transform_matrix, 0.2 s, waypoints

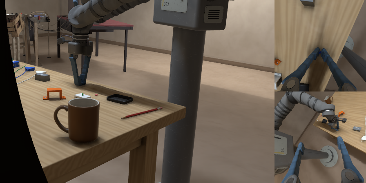R 398 -223 1139, 1 80 -60, 84 -33 -43, 124. L 533 -18 813, 0 0 -100, -92 -38 0, 6. Camera 1085 1230 1169, -53 -80 -27, -84 54 5
right matrix: 0.539 0.842 0.009 0.398 0.505 -0.331 0.797 -0.223 0.674 -0.425 -0.604 1.139; gripper: 0.124
left matrix: 0.381 -0.924 0.003 0.533 -0.924 -0.381 -0.002 -0.018 0.003 -0.002 -1.000 0.813; gripper: 0.006

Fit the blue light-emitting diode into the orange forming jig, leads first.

right matrix: 0.539 0.842 0.009 0.398 0.505 -0.332 0.797 -0.223 0.674 -0.425 -0.604 1.139
left matrix: 0.357 -0.934 0.003 0.515 -0.934 -0.357 -0.002 -0.017 0.003 -0.002 -1.000 0.812; gripper: 0.008
